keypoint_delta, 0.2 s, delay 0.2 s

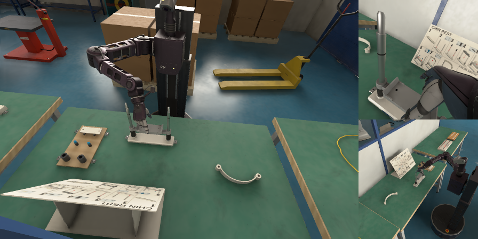R -115 600 519, 33 94 0, -2 1 -100, 61, tips 13 -10 103, 12 90 104, 5 37 65, -8 34 55, -18 32 50. Base. Camera 741, 4 73 68, 100 -6 0

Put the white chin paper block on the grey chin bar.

R505486486506500487503497501t500507500i500491500m500500498r500500499l500500500 B500500500
